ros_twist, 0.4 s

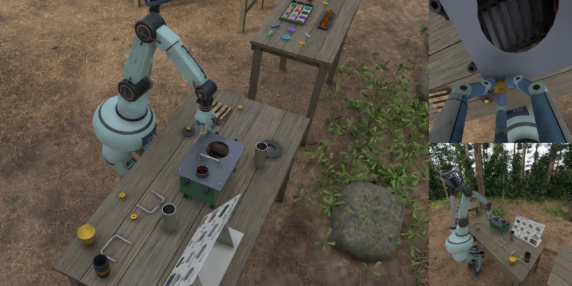R 363 -30 192, 0 0 -100, -78 -63 0, 21, tips 0 -17 146, 18 7 146, -15 11 146. Base. Camera 955 -1329 1575, -27 65 -71, 90 42 5

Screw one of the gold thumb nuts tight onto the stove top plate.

twist: {linear: {x: 0.000, y: 0.000, z: 0.000}, angular: {x: -0.01, y: 0.01, z: -0.52}}
gripper: {position: 0.006}
thumb: {thumb_x: 0.000, thumb_y: 0.000, thumb_z: 0.000}
index: {index_x: -0.003, index_y: 0.001, index_z: 0.000}
middle: {middle_x: 0.000, middle_y: 0.000, middle_z: 0.000}
cmd_vel: {linear: {x: 0.000, y: 0.000}, angular: {z: 0.000}}
